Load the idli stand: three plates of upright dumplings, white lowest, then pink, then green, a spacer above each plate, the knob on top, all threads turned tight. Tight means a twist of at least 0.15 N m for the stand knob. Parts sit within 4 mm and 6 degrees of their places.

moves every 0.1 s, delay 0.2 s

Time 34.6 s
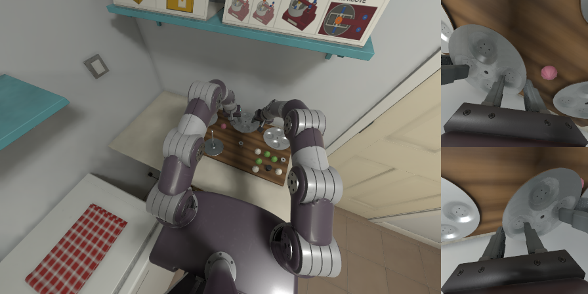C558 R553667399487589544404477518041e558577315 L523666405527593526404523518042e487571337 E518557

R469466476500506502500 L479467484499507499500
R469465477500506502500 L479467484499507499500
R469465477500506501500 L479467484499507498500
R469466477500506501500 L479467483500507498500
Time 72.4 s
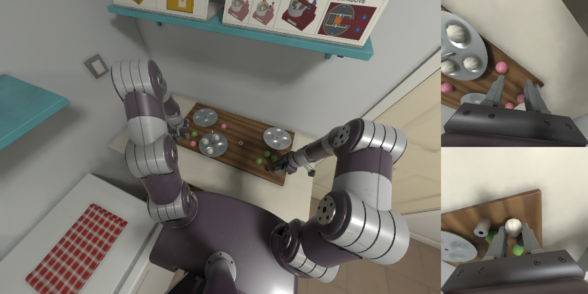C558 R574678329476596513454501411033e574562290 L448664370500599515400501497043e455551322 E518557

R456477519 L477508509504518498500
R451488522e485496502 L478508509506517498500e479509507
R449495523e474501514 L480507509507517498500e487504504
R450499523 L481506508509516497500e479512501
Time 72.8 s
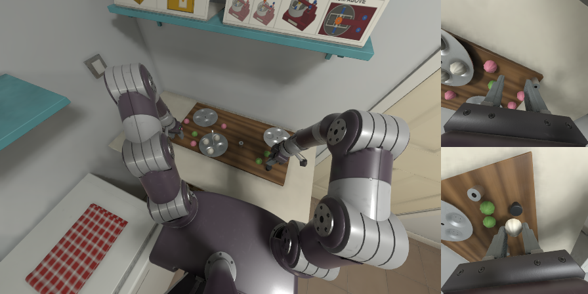C558 R558669337477596513454500411033e564556289 L439668374508598520402503521043e447555325 E518557

R450500523 L483506508510515496500e479513499
R449499523 L483505508511514496500
R449498522 L484504507512514496500
R449499522 L486504507512514496500
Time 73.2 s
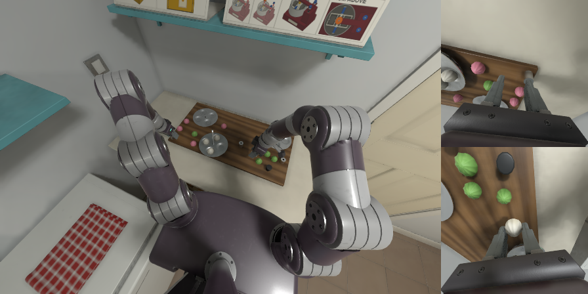C558 R537668347477596512454500411033e553558295 L431671378518594530410504542043e438560325 E518557

R449500523 L487503507511512496500
R450501523 L489502505509510497500
R451503522 L493501503506507498500
R456507519 L497500501
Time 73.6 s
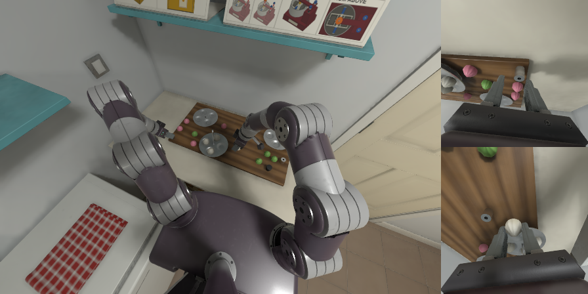C558 R516668356477597512454500411033e542563301 L426673381529587540419501558043e431567324 E518557

R465511516 L500499499501501500500
R479516510
R490518504
R497512500
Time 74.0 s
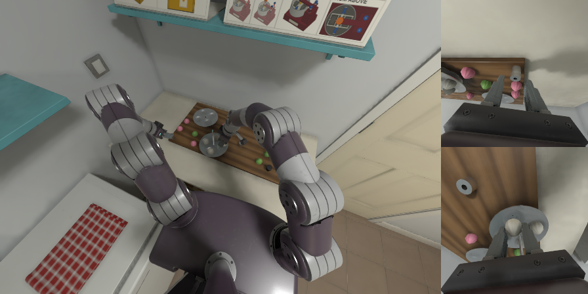C558 R502673363477596512454500411033e534572306 L425673381531586541420500561043e430568323 E518557

R500504499
R501500499500500501500
hold
hold
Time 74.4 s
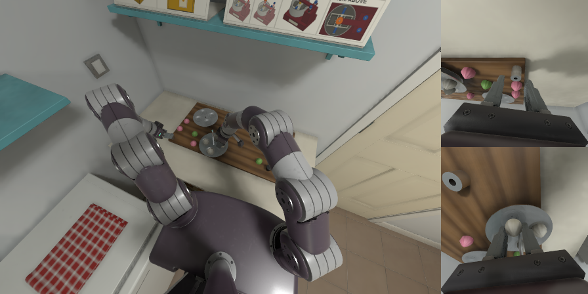C558 R501676364476596513454500411033e533574307 L425673381531586541420500561043e429568324 E518557

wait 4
R501498498
hold
R501499498
hold
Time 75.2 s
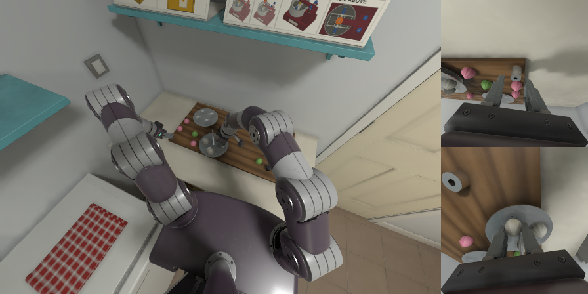C558 R501676364476596513454500411033e533574307 L425673381531586541420500561043e429568324 E518557

hold
R500503498 L500505501500500500497
R500508498 L501511503500500500496
R500510499 L502515503
R500508499 L503515503500500500497
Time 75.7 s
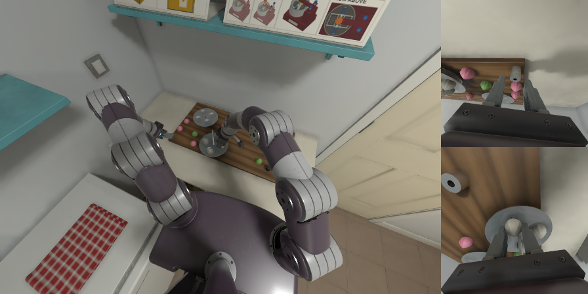C558 R501678363476596513454500411033e533575308 L425676382532586541421500561039e429570325 E518557

R500505498 L503514502
L503511502501500500497
L502506501
hold
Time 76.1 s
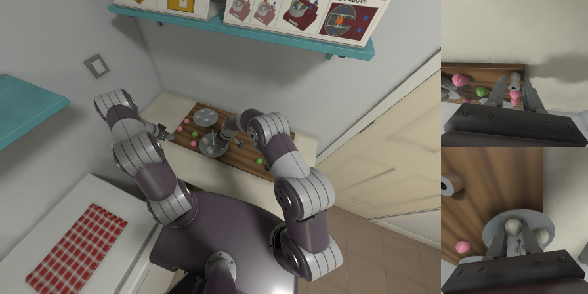C558 R500681363476596513454500411033e532577308 L426682384532586541421501561033e428575327 E518557

hold
hold
R501499499500500500510
R501499499500500500507
hold
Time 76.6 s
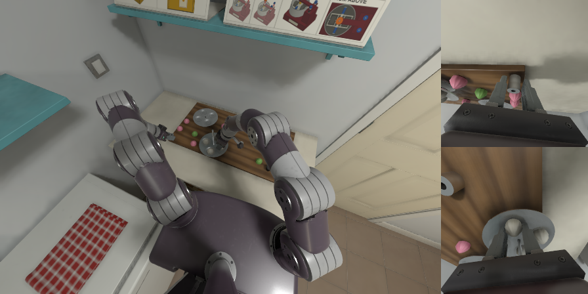C558 R500681363476596512454500411037e532577308 L426682384532585541421500561033e428576328 E518557

hold
hold
hold
L501499498500500501492
hold
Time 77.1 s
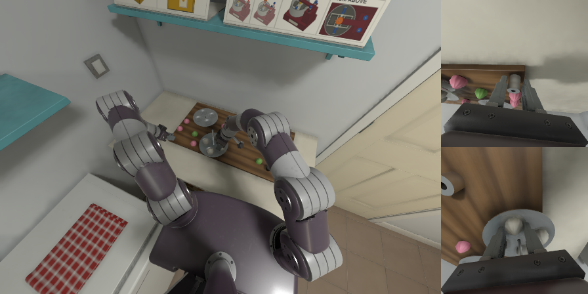C558 R500681363476596512454500411040e532577308 L426682384532585541421500561033e428576328 E518557

L501498499500500500492
hold
hold
hold
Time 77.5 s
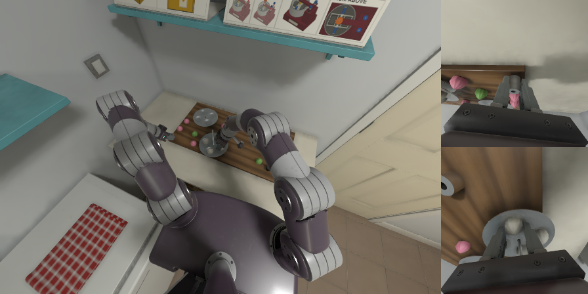C558 R500681363476596512454500411040e532577308 L426682384531586541421500561024e428575328 E518557

L501499498500500500492
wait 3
R501488499 L501486499
R502475499500501500500 L504473499500501500500
R506461503501505500500 L517463495500505500500
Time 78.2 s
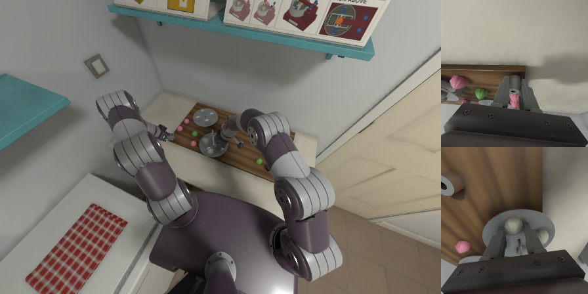C558 R500680363476596512454500411040e533576308 L426682384532586541421501561023e429574327 E518557

R511454507501509500500 L531461491500509500500
R516450511500512500500 L543463489500513500500
R518450513499515500500 L550468487500516499500
R518452514499515500500 L553472487500517499500
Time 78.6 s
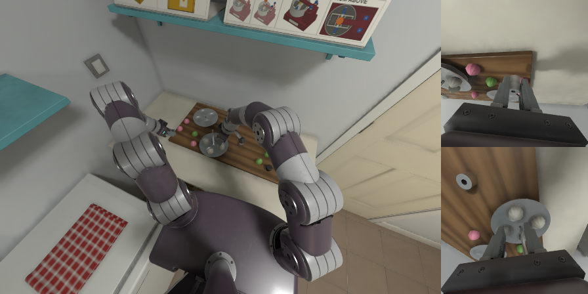C558 R503664366477596515446501416040e536565303 L435668382534586538426500567023e437562323 E518557

R517455513500514500500 L553472487500517499500
R514464510500511500500 L552471486500516499500
R510473507500508500500 L552471485500516499500
R506486503 L553471485500517499500
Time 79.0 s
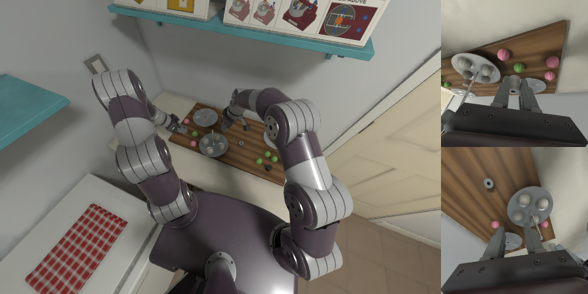C558 R510645372480596519430500429040e540558300 L456656377542586529443500582023e448552318 E518557

R502495500 L551472487500516499500
L542477489500513500500
L531483491500510500500
L525486492500508499500
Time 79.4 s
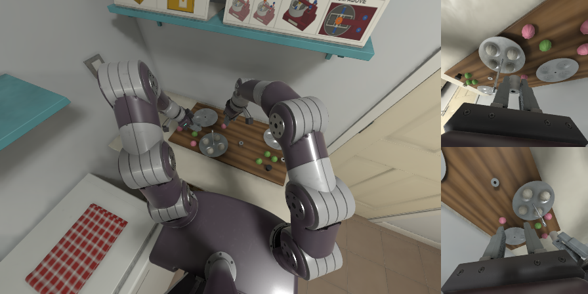C558 R512640374481596520427500432040e540558300 L476645372548586519463500593023e458546312 E518557

L524487493500508499500
L522493493500507499500
R501499498500501500500 L518500494500506500500
L511502496
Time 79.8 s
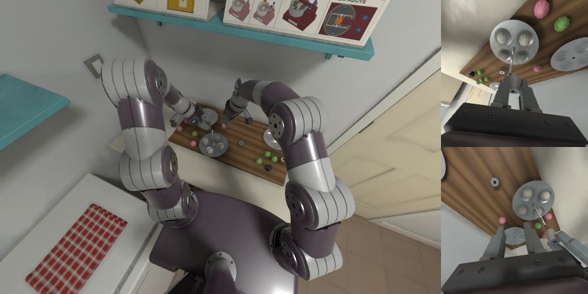C558 R512640374481596520427500432040e540558300 L487640369550586514474500597023e462544310 E518557

R501499499
hold
hold
hold
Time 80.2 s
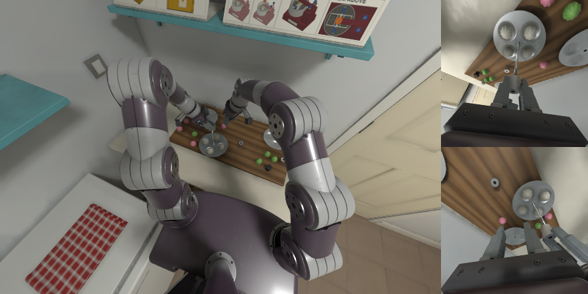C558 R512640374482596520426500433040e540558300 L491640368550586511478500598023e463544310 E518557

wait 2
L498500498
L496502498
L496501498
L499500498500500500500
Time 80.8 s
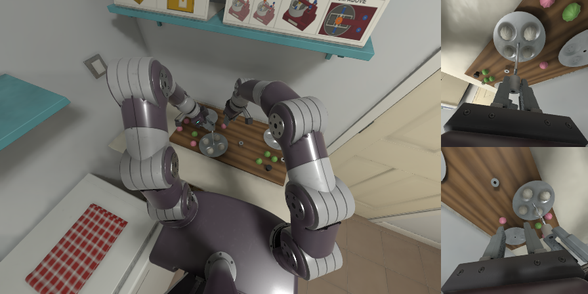C558 R512640374481596520426500433040e540558300 L490641367550586511478500598023e463544311 E518557

hold
hold
hold
hold
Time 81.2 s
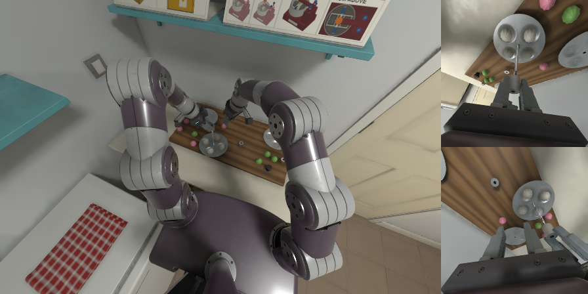C558 R512640374481596520426500433040e540558300 L489641367550586511478500598023e463544311 E518557

hold
L500501499
L500503499
L500505499
L501505499
hold
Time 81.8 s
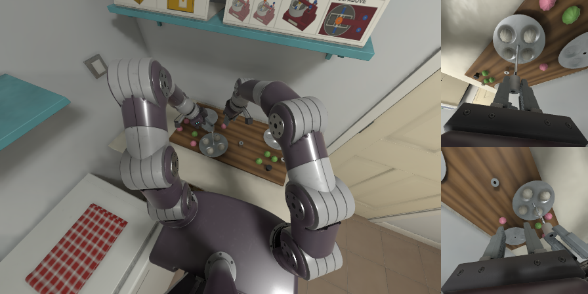C558 R512640374482596520426500433040e540558300 L489643368550586511478500598023e462545312 E518557

hold
hold
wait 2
L500499498
hold
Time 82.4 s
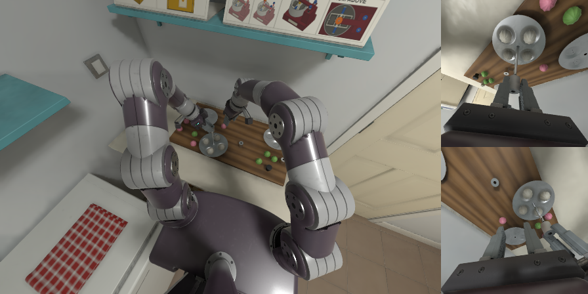C558 R512640374482596520426500433040e540558300 L489644367550586511478500598023e462546312 E518557

hold
L500509498
L500521498
Re500502501 L500530498e499513521
